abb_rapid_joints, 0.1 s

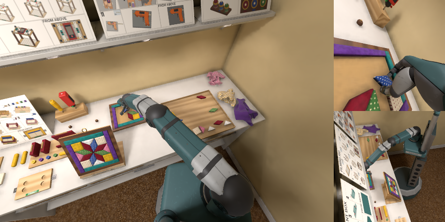R joints -50 82 44 15 -15, 549 588 26, 15 -7 -99, 47 88 1, 17, tips 15 24 125, 15 68 125, 6 44 67. Torso joints 724. Base. Head 9 56. Camera 10 184 864, 55 9 -83, 15 -99 0
MoveAbsJ [-49.8,82.4,44.3,15.0,-15.2], vmax, fine, tool0;
g_MoveTo 17.2;
Set_thumb [14.8,24.0,124.5];
Set_index [15.2,68.0,125.3];
Set_middle [6.5,44.4,66.9];
Set_torso [723.9];
Set_base [0.0,0.0,0.0];
Set_head [8.8,56.0];

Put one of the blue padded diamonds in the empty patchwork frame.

MoveAbsJ [-49.9,81.2,47.3,12.1,-21.9], vmax, fine, tool0;
g_MoveTo 2.1;
Set_thumb [15.1,29.6,123.6];
Set_index [15.4,62.9,124.0];
Set_middle [6.5,43.9,67.4];
Set_head [8.9,56.0];
